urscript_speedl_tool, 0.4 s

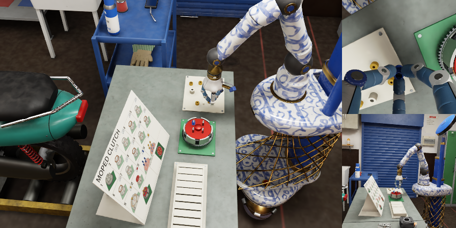R 168 1112 1025, 1 100 1, -87 1 -49, 10, tips 0 -13 145, 11 6 145, -11 7 146. Base. Camera 1212, -1 76 65, 100 1 0

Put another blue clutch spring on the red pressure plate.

speedl(in_tool([0.148, 0.175, -0.068, 0.00, 0.01, -0.30]), a=5)
rq_move(255)
set_thumb([0.000, 0.000, 0.000])
set_index([0.000, 0.000, 0.000])
set_middle([0.000, 0.000, 0.000])
set_base([0.000, 0.000, 0.000])
